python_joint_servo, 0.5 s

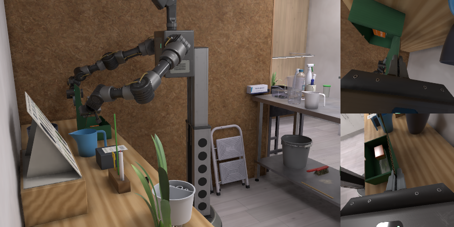R joints 75 17 -120 20 -30 76 37, 674 -223 178, -6 80 -60, 100 7 0, 2. L joints 47 40 -59 85 -42 8 45, 596 144 179, 29 -80 -53, 94 34 0, 2. Torso joints 934. Base. Camera 500 2040 624, -20 -95 -23, -98 21 -2
right.servo_j([1.304, 0.296, -2.097, 0.345, -0.517, 1.332, 0.648])
right.gripper.move(0.002)
left.servo_j([0.825, 0.697, -1.037, 1.482, -0.730, 0.142, 0.789])
left.gripper.move(0.002)
torso.move(0.934)
base.move(0.000, 0.000, 0.000)

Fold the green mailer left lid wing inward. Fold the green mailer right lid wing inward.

right.servo_j([1.311, 0.458, -1.832, 0.658, -0.701, 0.997, 0.583])
right.gripper.move(0.000)
left.servo_j([0.747, 0.721, -0.996, 1.609, -0.651, -0.015, 0.874])
left.gripper.move(0.000)
